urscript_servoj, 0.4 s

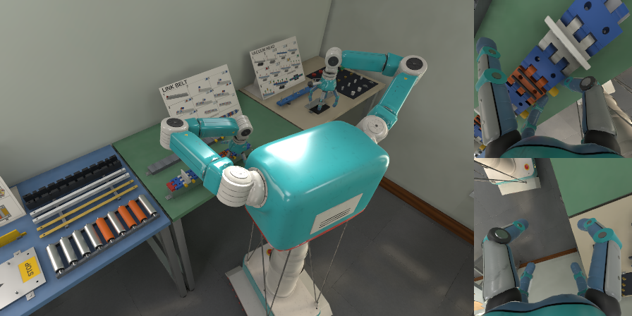R joints 116 92 -99 117 114 -89 99, 373 -362 249, -1 -2 -100, 58 -81 1, 96, tips 0 -55 123, 55 0 123, 0 54 123, -55 0 123. L joints 88 38 -86 115 -106 81 21, 400 90 61, 22 6 -97, 23 -97 0, 30, tips 0 23 123, 93 0 111, 0 -20 123, -93 0 111. Torso joints 443. Base. Camera -410 527 951, 63 -35 -70, -47 -88 2
servoj([2.0165, 1.5995, -1.7337, 2.0446, 1.9912, -1.5449, 1.7217]) # right
rq_move(61) # right
set_thumb([0.000, -0.055, 0.123]) # right
set_index([0.055, 0.000, 0.123]) # right
set_middle([0.000, 0.054, 0.123]) # right
set_ring([-0.055, 0.000, 0.123]) # right
servoj([1.5311, 0.6629, -1.4987, 2.0138, -1.8448, 1.4208, 0.3605]) # left
rq_move(195) # left
set_thumb([0.000, 0.023, 0.123]) # left
set_index([0.093, 0.000, 0.111]) # left
set_middle([0.000, -0.020, 0.123]) # left
set_ring([-0.093, 0.000, 0.111]) # left
set_torso([0.443])
set_base([0.000, 0.000, 0.0000])

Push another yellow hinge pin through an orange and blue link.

rq_move(60) # right
servoj([1.5306, 0.6617, -1.4988, 2.0183, -1.8464, 1.4217, 0.3665]) # left
rq_move(190) # left
set_index([0.096, 0.000, 0.108]) # left
set_middle([0.000, -0.023, 0.123]) # left
set_ring([-0.096, 0.000, 0.109]) # left
